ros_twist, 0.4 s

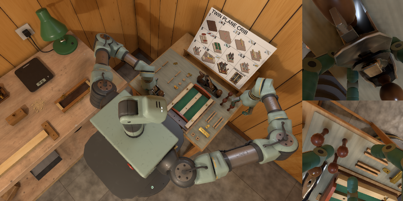R 578 -248 145, 0 0 -100, -100 1 0, 61, tips 0 -38 147, 33 19 147, -33 19 147. L 332 235 30, 5 0 -100, 100 1 5, 44, tips 0 59 147, 13 -7 147, -13 -8 147. Base. Camera -53 -159 1153, 28 27 -92, 70 -72 0

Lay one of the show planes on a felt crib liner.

right_twist: {linear: {x: 0.001, y: 0.000, z: -0.001}, angular: {x: 0.00, y: 0.00, z: 0.00}}
right_gripper: {position: 0.061}
right_thumb: {thumb_x: 0.000, thumb_y: 0.000, thumb_z: 0.000}
right_index: {index_x: 0.000, index_y: 0.000, index_z: 0.000}
right_middle: {middle_x: 0.000, middle_y: 0.000, middle_z: 0.000}
left_twist: {linear: {x: 0.000, y: 0.000, z: 0.000}, angular: {x: 0.00, y: 0.00, z: 0.00}}
left_gripper: {position: 0.023}
left_thumb: {thumb_x: 0.000, thumb_y: -0.052, thumb_z: -0.015}
left_index: {index_x: -0.008, index_y: 0.007, index_z: -0.003}
left_middle: {middle_x: 0.007, middle_y: 0.009, middle_z: -0.001}
cmd_vel: {linear: {x: 0.000, y: 0.000}, angular: {z: 0.000}}
